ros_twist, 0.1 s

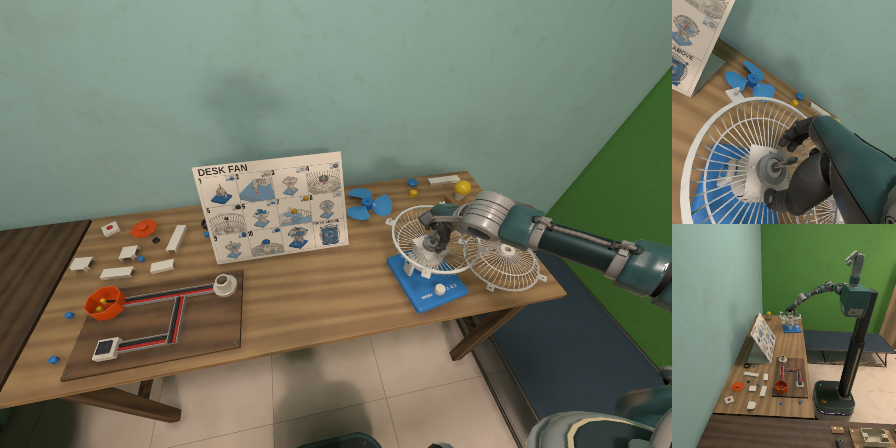R 511 -353 172, 1 1 -100, 98 -17 1, 59, tips 15 10 124, 23 84 125, 6 84 125, -10 40 65, -22 39 59. Base. Camera 129 -20 726, 65 -12 -75, -19 -98 0

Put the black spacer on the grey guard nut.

twist: {linear: {x: 0.004, y: 0.000, z: 0.137}, angular: {x: 0.00, y: 0.00, z: 0.00}}
gripper: {position: 0.059}
thumb: {thumb_x: 0.000, thumb_y: 0.000, thumb_z: 0.000}
index: {index_x: 0.000, index_y: 0.000, index_z: 0.000}
middle: {middle_x: 0.000, middle_y: 0.000, middle_z: 0.000}
ring: {ring_x: 0.000, ring_y: 0.000, ring_z: 0.000}
little: {little_x: 0.000, little_y: 0.000, little_z: 0.000}
cmd_vel: {linear: {x: 0.000, y: 0.000}, angular: {z: 0.00}}
